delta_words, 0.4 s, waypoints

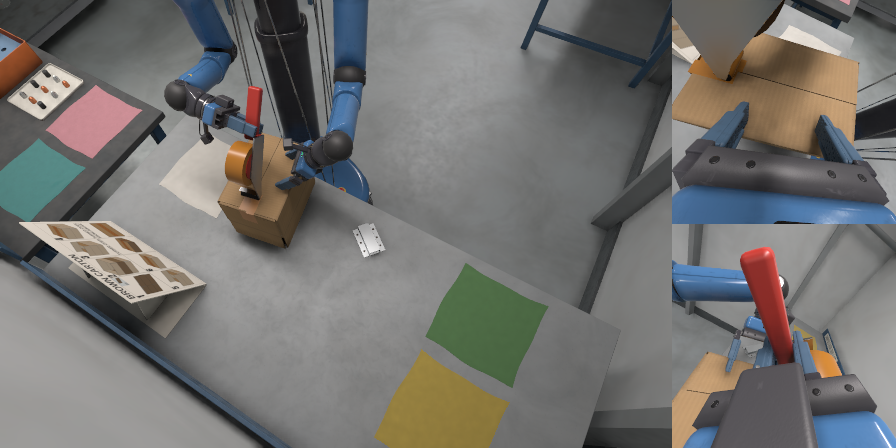R -249 858 680, 89 12 -43, -25 -65 -71, 26. L -192 1017 658, -69 70 16, 22 0 97, 94. Base. Camera 1239, -4 90 43, 100 5 0

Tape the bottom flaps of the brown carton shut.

R down 1 near 1 tipaway 2 close 26 L left 4 down 6 near 12 tipaway 0 B489505500
